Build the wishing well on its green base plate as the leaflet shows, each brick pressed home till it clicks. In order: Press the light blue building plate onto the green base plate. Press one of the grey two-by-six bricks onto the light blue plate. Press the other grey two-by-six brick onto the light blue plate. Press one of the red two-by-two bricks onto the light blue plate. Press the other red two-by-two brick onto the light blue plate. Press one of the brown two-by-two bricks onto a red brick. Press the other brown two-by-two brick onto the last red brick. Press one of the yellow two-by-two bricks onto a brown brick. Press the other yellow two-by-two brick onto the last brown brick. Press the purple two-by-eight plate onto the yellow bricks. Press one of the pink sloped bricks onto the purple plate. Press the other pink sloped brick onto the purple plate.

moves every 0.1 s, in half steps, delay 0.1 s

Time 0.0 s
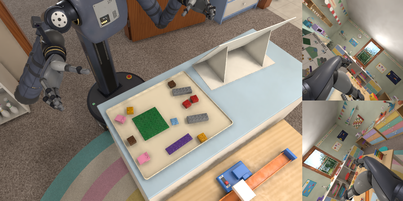C557 R440610335583499445445509417096t515488623i521606624m504606625r487607622l472604602e365671374 L544634447476502403405518524096t515512623i521394624m504394625r487393622l472396602e509707537

hold
R500496500 L500496500
R500486500e500486500 L500486500e500486500
R500474500e498474501 L500474500e498472501
R498462501e498464501 L498464501e498462501
R498454501e503456498 L498454501e505458496
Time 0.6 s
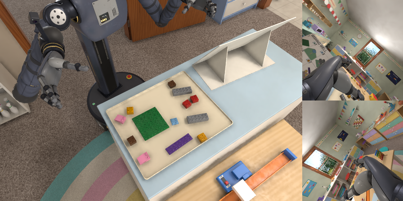C557 R441606335583499445445509417096t515488623i521606624m504606625r487607622l472604602e365668374 L544630447476502403405518524096t515512623i521394624m504394625r487393622l472396602e510704537

R500448500e505450494 L500446500e511454494
R502454499e503454498 L500454500e506456498
R500460500e500460500 L500460500e500460500
R498460501e500460500 L500460500e500460500
R498458501e500460500 L500458500e500460500
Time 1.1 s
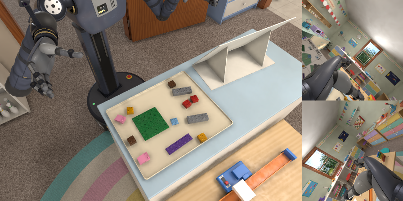C557 R440593335583499445445509417096t515488623i521606624m504606625r487607622l472604602e366656373 L544617447476502403405518524096t515512623i521394624m504394625r487393622l472396602e511692536

R500460500e500460500 L500460500e498460501
R503460500e500460500 L500462500e498460501
R501462502e500462500 L500462500e497462500
R500460500e500460500 L500460500e499460498
R500458500e500460500 L500458500e500460500
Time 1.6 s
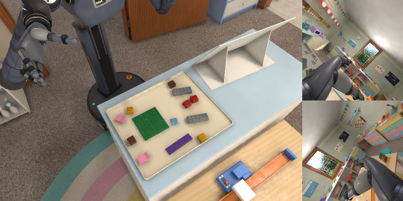C557 R441582335583499445445509417096t515488623i521606624m504606625r487607622l472604602e366644373 L544606447476502403405518524096t515512623i521394624m504394625r487393622l472396602e511681536

R500460500e498460501 L500460500e498460501
R500462500e497462502 L500462500e497460502
R498468501e495466506 L498468501e489464506
R498480501e495478506 L498480501e488474507
hold
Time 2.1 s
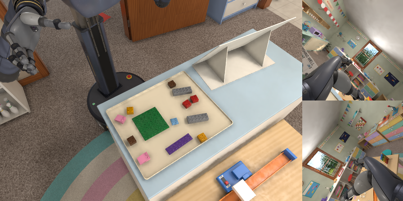C557 R440572335583499445445509417096t515488623i521606624m504606625r487607622l472604602e365633374 L544596447476502403405518524096t515512623i521394624m504394625r487393622l472396602e510669537

hold
hold
R502498499
hold
hold
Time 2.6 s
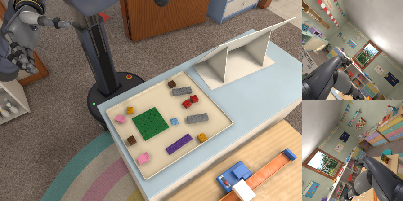C557 R441571335583499445445509417096t515488623i521606624m504606625r487607622l472604602e365633374 L544596447476502403405518524096t515512623i521394624m504394625r487393622l472396602e509668537

Ri499500500m500491500r500498500
Ri497500500m500470494r500475500l501490505
Ri495500500m501448474r501445484l504460505
Ri495500500m502450454r502441458l507438483
Rm502471458r502463446l506449456
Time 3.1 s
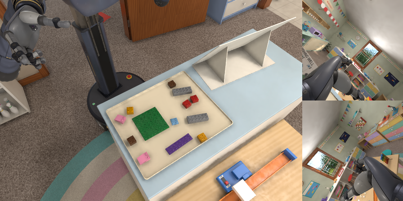C557 R441571335583499445445509417080t515488623i517605624m505561609r488563614l474576610e365632374 L544595447476502403405518524096t515512623i521394624m504394625r487393622l472396602e509668537

Rr501488463l503477457
Rl500498474
Rm500500498r500501497l500500494
Rm500500499r501501499l501500498
Rl501500498
Rl501500498
Rl500500499
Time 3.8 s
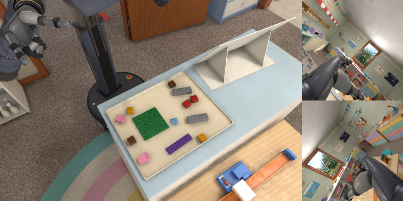C557 R441571335583499445445509417072t515488623i515605624m506544575r490541567l479538561e365632374 L544595447476502403405518524096t515512623i521394624m504394625r487393622l472396602e509668537

Rl500501499
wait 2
R504504492500498503500t500505502i500489502
R512510483501496504500t500512502i500483502
R524528479501494507500t500511501i500485501
R537548479501490512500t500512500i500489500
R546566487501488514500t500509500i500489500e489520516
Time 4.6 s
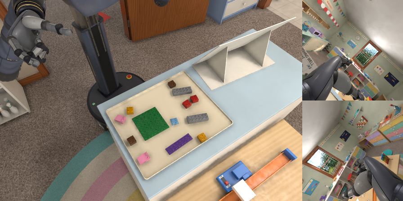C557 R443575332585502447447508415053t515498625i515590626m506544575r491541567l479539559e365634375 L544595447476502403405518524096t515512623i521394624m504394625r487393622l472396602e509668537

R550580499501486517500t500511500i500490500e487522520
R551586506501484517500t500511500i500496500e490524520
R550586509502484519500t500509500i500497500e493522518
R548586513502484519500i501490499m500500499r499500499e495518516
R548586516503484518500t500500499i500499500e499520516
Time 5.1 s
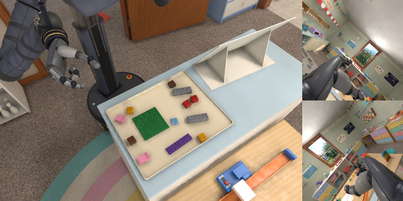C557 R457597332590517459459501409032t515514625i515579626m506544575r491541567l479539559e363640380 L544595447476502403405518524096t515512623i521394624m504394625r487393622l472396602e510668537

R549586518502484519500t500504499i500496499e503520513
R547584519501486517500t500501500i500504500m500500501e506518511
R546586520501486517500i500503500e507518509
R546586520502484519500e510518510
R546586520502484519500e515518509
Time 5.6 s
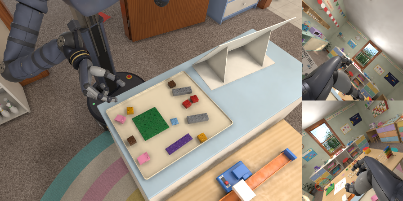C557 R471621337591532473472496404028t515517624i515576625m506544574r490540566l479539559e364645383 L544595447476501403405518524096t515512623i521394624m504394625r487393622l472396602e510668537

R546586520502484519500e518516507
R547586522503484518500e522518506
R547584522502486516500e525518506
R546586523501486517500e526516505
R544586524502484519500
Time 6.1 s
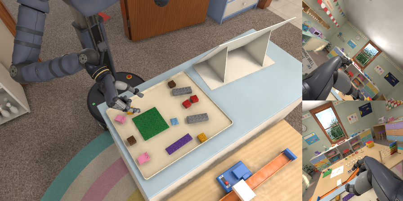C557 R484646343587548487488495401029t515516625i515577625m506544575r490540566l479539559e370651385 L544595447476502403405518524096t515512623i521394624m504394625r487393622l472396602e510668537

R546586523502484519500
R546586523502484519500
R544586524502484519500
R544586524501486517500e538512503
R544588524501486517500
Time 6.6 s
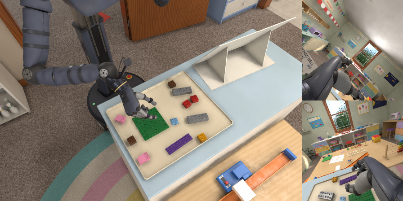C557 R496671350578563500504496400029t515516625i515577625m506544575r490540566l479539559e379656387 L544595447476502403405518524096t515512623i521394624m504394625r487393622l472396602e510668537

R544586521502486519500
R540580519502486516500
R533570517501488514500
R524556512501490512500
R519544508502492509500e526498498
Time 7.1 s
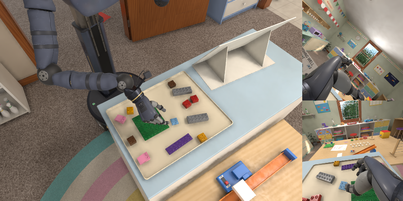C557 R507695356566574511518499402029t515516625i515577625m506544575r490540566l479539559e391659389 L544595447476502403405518524096t515512623i521394624m504394625r487393622l472396602e510668537

R512532506499496506500e519498498
R507516502500498503500
R503508500
hold
hold
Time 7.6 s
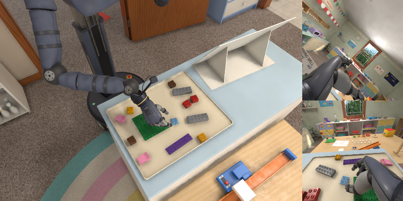C557 R510702358562577514522500402029t515516625i515577625m506544575r490540566l479539559e396659389 L544595447476502403405518524096t515512623i521394624m504394625r487393622l472396602e510668537

hold
hold
R512516506500498500500t500505500i500496500
R526530510500494500500
R529532511t500505500i500496500
R525528509499496498500t500505500i500496500
